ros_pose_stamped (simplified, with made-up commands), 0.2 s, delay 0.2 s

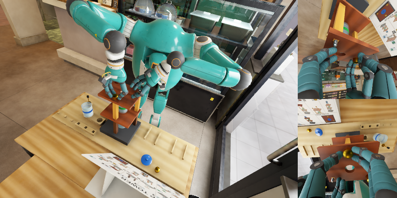R 495 -103 334, 0 0 -100, -22 -98 0, 20, tips 0 -19 146, 12 19 147, -12 18 147. L 433 -39 334, 21 -62 -76, 95 31 0, 51, tips 0 34 145, 12 -33 147, -12 -33 147. Base. Camera 923 95 751, -74 -9 -67, -25 96 15
right_pose: {position: {x: 0.4945, y: -0.1026, z: 0.3337}, orientation: {x: -0.994, y: 0.111, z: 0.000, w: 0.002}}
right_gripper: {position: 0.0202}
right_thumb: {thumb_x: 0.0000, thumb_y: -0.0191, thumb_z: 0.1457}
right_index: {index_x: 0.0115, index_y: 0.0187, index_z: 0.1466}
right_middle: {middle_x: -0.0115, middle_y: 0.0178, middle_z: 0.1466}
left_pose: {position: {x: 0.4334, y: -0.0388, z: 0.3341}, orientation: {x: 0.550, y: 0.760, z: -0.203, w: 0.282}}
left_gripper: {position: 0.0507}
left_thumb: {thumb_x: 0.0000, thumb_y: 0.0344, thumb_z: 0.1452}
left_index: {index_x: 0.0115, index_y: -0.0334, index_z: 0.1465}
left_middle: {middle_x: -0.0115, middle_y: -0.0334, middle_z: 0.1469}
base: {forward: 0.0000, left: 0.0000, turn_left: 0.000}

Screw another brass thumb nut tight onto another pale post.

right_pose: {position: {x: 0.4937, y: -0.1033, z: 0.3333}, orientation: {x: -0.979, y: -0.202, z: 0.000, w: 0.001}}
right_gripper: {position: 0.0268}
right_thumb: {thumb_x: 0.0000, thumb_y: -0.0228, thumb_z: 0.1458}
right_index: {index_x: 0.0115, index_y: 0.0209, index_z: 0.1466}
right_middle: {middle_x: -0.0115, middle_y: 0.0214, middle_z: 0.1466}
left_pose: {position: {x: 0.4338, y: -0.0383, z: 0.3312}, orientation: {x: 0.551, y: 0.760, z: -0.200, w: 0.281}}
left_gripper: {position: 0.0514}
left_thumb: {thumb_x: 0.0000, thumb_y: 0.0343, thumb_z: 0.1453}
left_index: {index_x: 0.0115, index_y: -0.0339, index_z: 0.1476}
left_middle: {middle_x: -0.0115, middle_y: -0.0335, middle_z: 0.1470}
base: {forward: -0.0002, left: -0.0001, turn_left: 0.000}
